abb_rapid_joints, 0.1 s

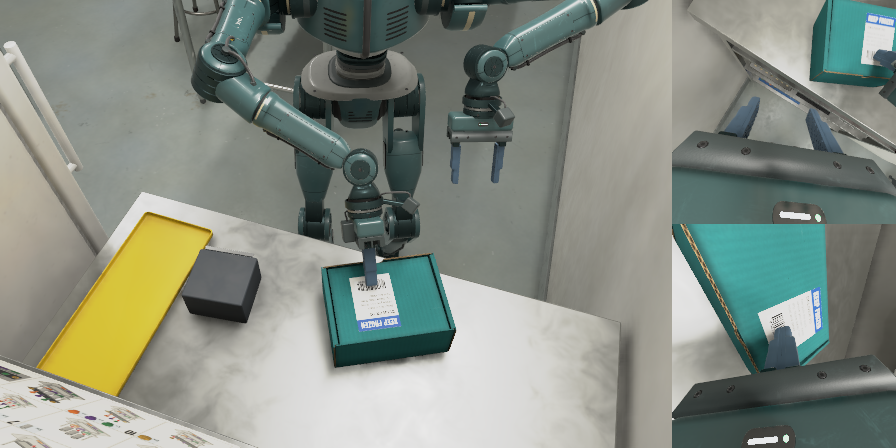R joints 97 12 -114 80 -122 53 -10, 626 -10 104, 64 8 -76, 75 9 65, 0. L joints 125 50 -123 127 -105 65 79, 457 195 192, 49 -1 -87, -1 -100 0, 66. Torso joints 446. Base. Camera 1169 -75 1005, -60 0 -80, 2 100 -1
T_ROB_R: MoveAbsJ [96.6,11.5,-114.3,80.1,-122.4,53.4,-10.0], vmax, fine, tool0;
T_ROB_R: g_MoveTo 0.0;
T_ROB_L: MoveAbsJ [125.2,50.4,-123.3,126.9,-105.3,64.5,78.7], vmax, fine, tool0;
T_ROB_L: g_MoveTo 65.7;
Set_torso [445.7];
Set_base [0.0,0.0,0.0];

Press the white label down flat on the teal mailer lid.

T_ROB_R: MoveAbsJ [96.2,11.2,-114.3,79.4,-122.2,53.1,-10.4], vmax, fine, tool0;
T_ROB_R: g_MoveTo 4.3;
T_ROB_L: MoveAbsJ [125.1,50.3,-123.3,126.7,-105.2,64.5,78.5], vmax, fine, tool0;
Set_base [0.1,0.0,0.0];
